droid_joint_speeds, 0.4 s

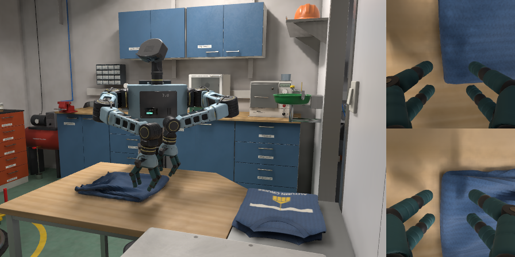R joints 83 12 -98 56 -92 86 -15, 563 -105 66, -7 -12 -99, -49 -86 14, 45, tips 19 -30 131, 19 31 131, -19 31 131, -19 -30 131. L joints 85 23 -102 103 -92 72 -40, 390 2 66, -7 -12 -99, -49 -86 14, 45, tips 19 30 131, 19 -30 131, -19 -30 131, -19 30 131. Torso joints 712. Base. Camera 1816 -161 493, -97 20 -16, 20 98 0

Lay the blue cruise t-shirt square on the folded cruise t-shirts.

[-0.03, -0.02, -0.01, -0.03, -0.01, -0.03, -0.01, 0.60, 0.000, 0.000, 0.000, 0.000, 0.000, 0.000, 0.000, 0.000, 0.000, 0.000, 0.000, 0.000, -0.03, -0.01, -0.02, -0.03, -0.03, -0.02, -0.01, 0.60, 0.000, 0.000, 0.000, 0.000, 0.000, 0.000, 0.000, 0.000, 0.000, 0.000, 0.000, 0.000, 0.000, 0.000, 0.000, 0.000]
